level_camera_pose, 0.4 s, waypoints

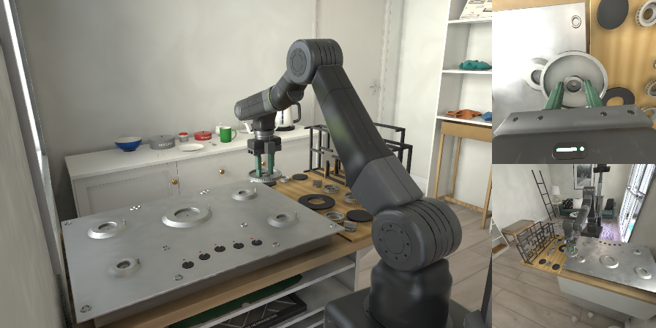R 51 404 1192, 0 100 0, 87 0 49, 37. Base. Camera 519, -1 30 95, 100 4 0
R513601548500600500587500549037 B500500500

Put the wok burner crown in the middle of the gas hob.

R484601526499600500587501549025
